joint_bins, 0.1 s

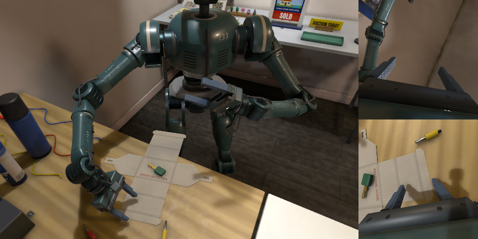R joints 63 48 -67 61 -77 74 -68, 567 -306 842, 9 50 -86, 96 -29 -7, 70. L joints 48 29 -53 111 -23 24 33, 404 -72 1165, 0 -91 41, 52 35 78, 110. Torso joints 379. Base. Camera 956 -145 1552, -75 3 -67, 6 100 -3

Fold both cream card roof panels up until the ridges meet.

128 128 128 128 128 128 128 162 131 126 124 127 122 133 122 255 128 128 128 128
